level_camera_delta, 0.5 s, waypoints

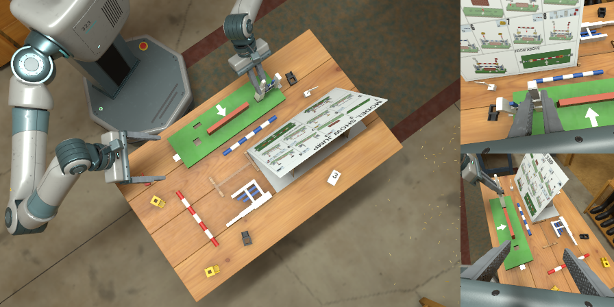R -204 1140 151, 63 77 9, 14 0 -99, 106. L 114 1322 417, 33 82 -47, -81 -1 -59, 16. Base. Camera 2292, 0 99 14, 100 -1 0

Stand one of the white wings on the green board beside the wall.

R500500500 L499508500500500500484 B500500500
